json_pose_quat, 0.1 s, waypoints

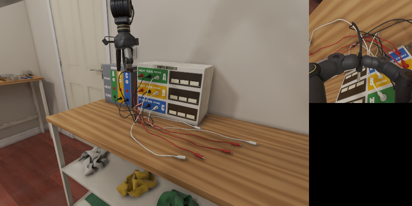R 616 182 1117, -2 -11 -99, 63 77 -10, 3, tips 0 -15 158, 30 123 159, 0 11 161, -30 118 163. Camera 39 -326 1222, 81 49 -33, 53 -85 3
{"arm": {"position": [0.616, 0.182, 1.117], "rotation": [0.007, 0.332, 0.942, -0.057], "gripper": 0.003, "thumb": [0.000, -0.015, 0.158], "index": [0.030, 0.123, 0.159], "middle": [0.000, 0.011, 0.161], "ring": [-0.030, 0.118, 0.163]}}

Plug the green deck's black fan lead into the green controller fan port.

{"arm": {"position": [0.643, 0.302, 1.101], "rotation": [0.010, 0.193, 0.979, -0.071], "gripper": 0.000, "thumb": [0.000, 0.005, 0.143], "index": [0.030, 0.127, 0.154], "middle": [0.000, -0.022, 0.134], "ring": [-0.030, 0.119, 0.162]}}
